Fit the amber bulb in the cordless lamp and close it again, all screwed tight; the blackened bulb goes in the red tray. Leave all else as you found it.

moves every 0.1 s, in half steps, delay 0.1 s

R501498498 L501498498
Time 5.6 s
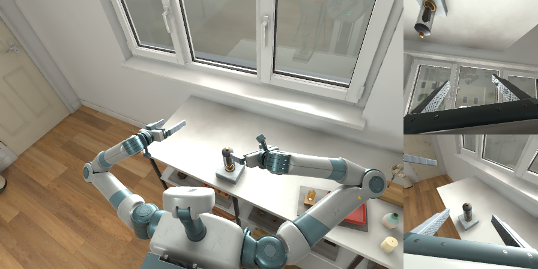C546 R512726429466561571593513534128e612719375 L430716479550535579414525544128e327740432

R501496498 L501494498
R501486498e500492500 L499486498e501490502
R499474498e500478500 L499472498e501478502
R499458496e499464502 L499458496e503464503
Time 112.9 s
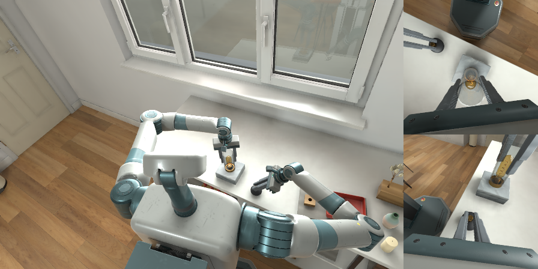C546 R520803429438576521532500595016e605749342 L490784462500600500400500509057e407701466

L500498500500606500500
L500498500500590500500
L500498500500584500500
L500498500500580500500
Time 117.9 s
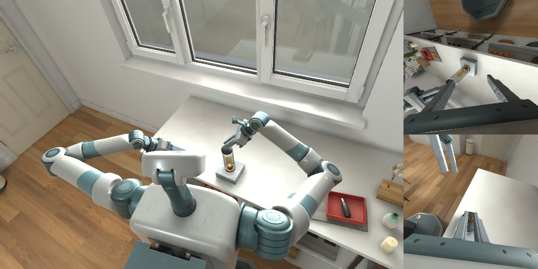C546 R488753463438576521532500595016e585734393 L437753452566574513427559535099e313692413

hold
hold
hold
R501502498
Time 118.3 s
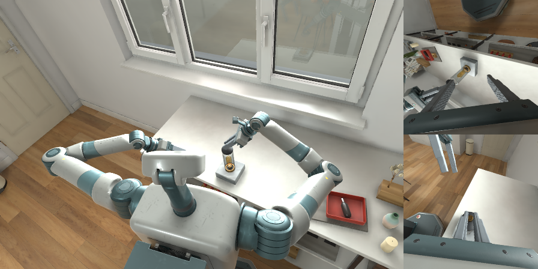C546 R488753462438576521532500595016e586734392 L437753451566574513427559535099e314692414

R501506498
R501514498
R501518498
R501520498
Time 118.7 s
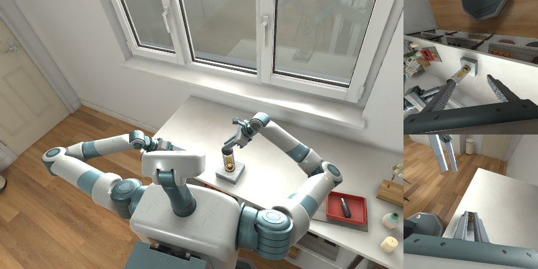C546 R488755463438576521532500595016e585735392 L437753451566574513427559535099e314692414

R501518498
R501516498
R501512498
hold
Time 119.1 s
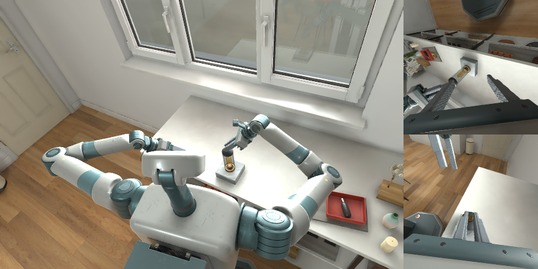C546 R488758463438576521532500595016e585736391 L437753451566574513427559535099e314692414

hold
hold
R501498496500500500536
R501498496502500499500
hold
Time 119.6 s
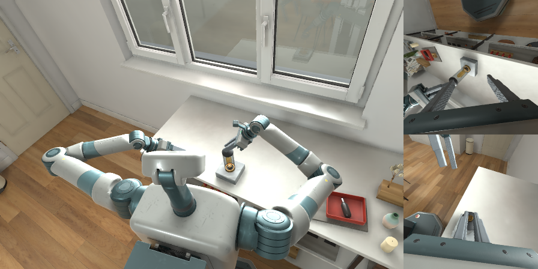C546 R488759462438576521532500595037e585737391 L437753451566574513427559535099e314692414

R503498497
R507490496 L501498498
R513480494
R524460489
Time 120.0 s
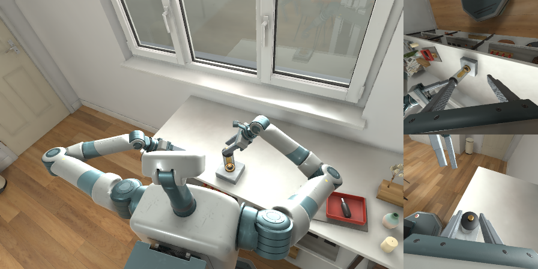C546 R488758462438576521532499595052e586736390 L437753451566574513427559535099e314692414

R537442485500500500517
R556424478
R571414473500498500537
R583416470
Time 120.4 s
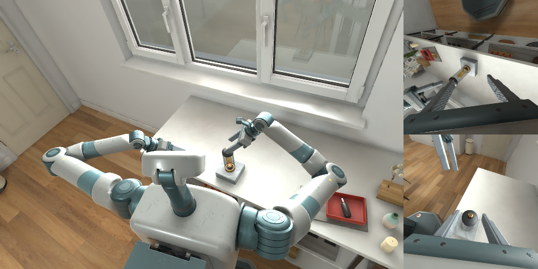C546 R495749460438576522532499595083e591731389 L437753452566574513427559535099e314692414

R582424468500498500509
R571440472
R552458479
R532474487
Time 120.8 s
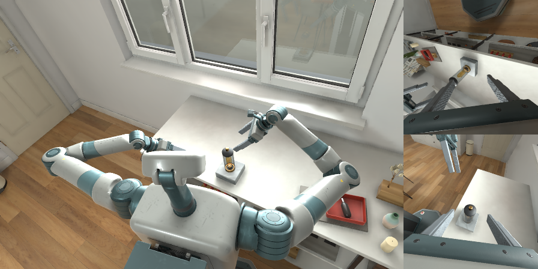C546 R506739456438576521532499595100e598725385 L437753451566574513427559535099e313692414

hold
R507494496
hold
hold
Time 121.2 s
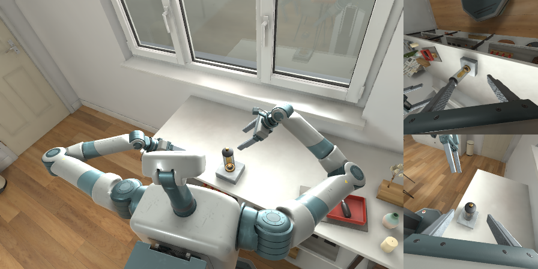C546 R510736455438576521531499595100e600724383 L437753452566574513427559535099e313692414

hold
hold
hold
hold
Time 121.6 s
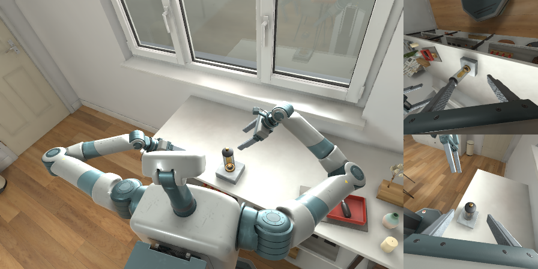C546 R510736455438576521531499595100e600723383 L437753451566574513427559535099e313692414

hold
hold
hold
hold
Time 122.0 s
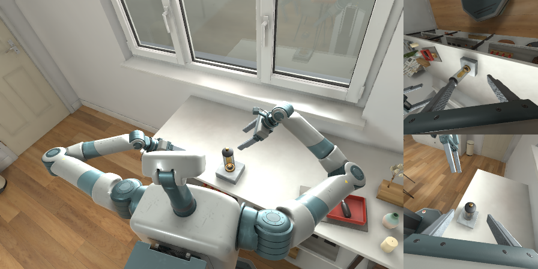C546 R510736455438576521531499595100e600723383 L437753451566574513427559535099e313692414

done
